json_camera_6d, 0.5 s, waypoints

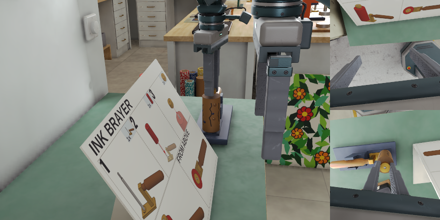R 128 -57 942, 5 91 40, -47 38 -80, 24. L 153 25 518, 5 91 40, 17 -40 90, 128. Base. Camera 481, -4 -91 -40
{"right": {"position": [0.128, -0.057, 0.942], "rotation": [0.881, 0.150, -0.449, -0.471, 0.378, -0.797], "gripper": 0.024}, "left": {"position": [0.153, 0.025, 0.518], "rotation": [-0.984, -0.027, 0.176, 0.171, -0.405, 0.898], "gripper": 0.128}, "base": [0.000, 0.000, 0.000]}

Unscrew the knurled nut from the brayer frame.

{"right": {"position": [0.128, -0.058, 0.942], "rotation": [0.718, -0.311, 0.622, 0.694, 0.257, -0.673], "gripper": 0.000}, "left": {"position": [0.153, 0.025, 0.518], "rotation": [-0.984, -0.028, 0.175, 0.171, -0.404, 0.899], "gripper": 0.128}, "base": [0.000, 0.000, 0.000]}
